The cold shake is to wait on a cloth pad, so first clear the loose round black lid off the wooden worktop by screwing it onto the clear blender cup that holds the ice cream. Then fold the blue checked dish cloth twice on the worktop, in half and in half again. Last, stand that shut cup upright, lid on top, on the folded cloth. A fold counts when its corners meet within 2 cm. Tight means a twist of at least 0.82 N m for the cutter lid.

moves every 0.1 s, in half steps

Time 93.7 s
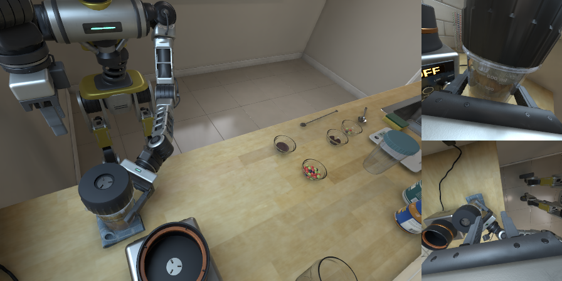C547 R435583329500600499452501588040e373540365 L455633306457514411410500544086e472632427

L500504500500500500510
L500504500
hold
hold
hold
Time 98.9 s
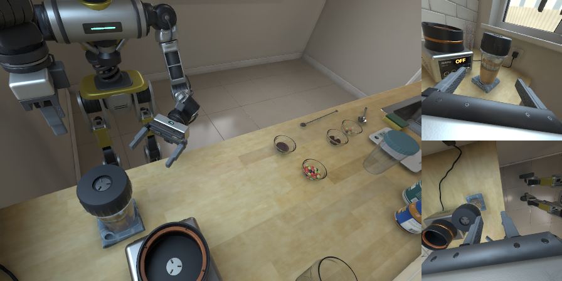C547 R435583329500600499452501588040e373540365 L473622342457514411410500544110e485646455

done
